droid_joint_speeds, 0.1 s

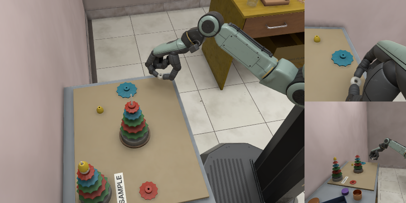R joints 36 -10 120 23 -75 0, 477 -141 68, 17 32 -93, 89 -46 0, 6, tips 22 37 129, 24 72 131, 8 53 77, -13 50 70. Torso joints 757. Camera 518 529 782, -1 -62 -79, -100 2 0

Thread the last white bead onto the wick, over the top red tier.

[-0.58, 0.11, 0.43, -0.40, -0.34, 0.69, 1.00, 0.000, 0.020, 0.000, 0.000, -0.020, 0.000, 0.000, 0.000, 0.000, 0.000, 0.000, 0.000, 0.000]
